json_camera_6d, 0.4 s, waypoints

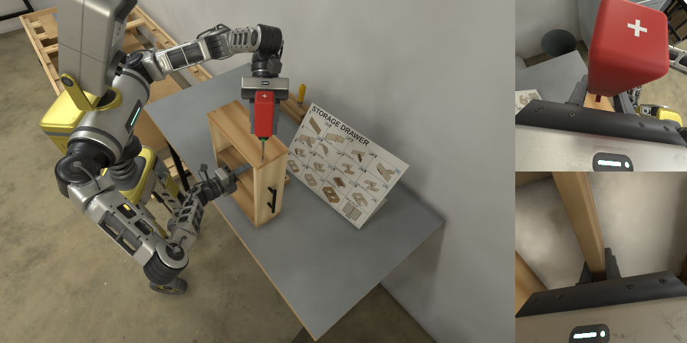R -33 -12 1020, 81 -48 35, 0 -60 -80, 15. L 15 -103 703, -3 99 14, -100 -3 2, 42. Base. Camera 1001, 0 -60 -80
{"right": {"position": [-0.033, -0.012, 1.020], "rotation": [-0.593, -0.645, 0.483, -0.002, -0.598, -0.802], "gripper": 0.015}, "left": {"position": [0.015, -0.103, 0.703], "rotation": [-0.024, 0.139, -0.990, -0.999, -0.033, 0.019], "gripper": 0.042}, "base": [0.000, 0.000, 0.000]}

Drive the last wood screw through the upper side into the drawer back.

{"right": {"position": [-0.033, -0.012, 1.020], "rotation": [-0.593, -0.643, 0.485, -0.006, -0.599, -0.801], "gripper": 0.000}, "left": {"position": [0.050, -0.155, 0.692], "rotation": [-0.077, 0.121, -0.990, -0.995, -0.071, 0.069], "gripper": 0.001}, "base": [0.000, 0.000, 0.000]}
